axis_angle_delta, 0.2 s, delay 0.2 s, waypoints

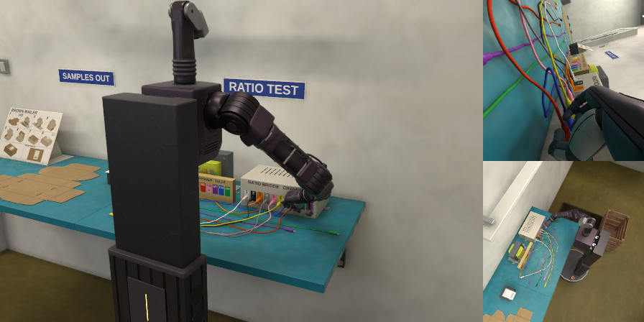R 536 -142 39, 53 23 -82, -7 97 23, 7, tips 16 26 90, 14 55 92, 6 36 58, -8 34 51, -18 33 45. Base. Camera -935 -717 724, 84 46 -30, 48 -88 0

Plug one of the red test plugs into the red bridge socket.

position: 0.2 0.1 0.2; rotation: 0.56 0.21 0.80 0.6; gripper: 0.0; thumb: -0.1 0.2 0.1; index: 0.2 -0.9 0.0; middle: 0.0 0.0 0.5; ring: 0.0 0.0 0.4; little: 0.0 0.0 0.5
base: 0.0 0.0 0.0
